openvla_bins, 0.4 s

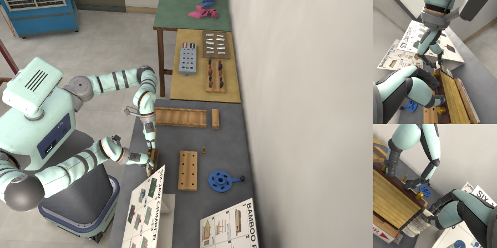R -159 173 1018, 21 56 80, 97 -5 -22, 5, tips 12 29 104, 19 47 106, 3 48 105. L -156 84 1061, -6 58 81, -31 -79 53, 22, tips 12 -22 105, 18 -57 106, 4 -56 105. Base. Camera 1063, 5 -62 -78

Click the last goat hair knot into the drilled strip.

128 128 128 128 128 128 30 125 107 137 130 145 135 127 137 132 128 128 128 128 128 128 93 128 128 128 128 129 127 128 128 128 128 128 128
